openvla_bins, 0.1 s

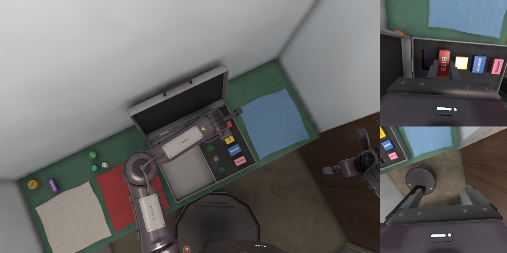R 504 131 969, 0 18 98, 97 -23 5, 110. L 140 1 1239, 23 6 97, 44 89 -16, 25. Base. Camera 2110, 0 -18 -98

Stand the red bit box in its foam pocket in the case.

128 128 128 128 128 128 255 128 129 130 128 128 128 53 128 128 128
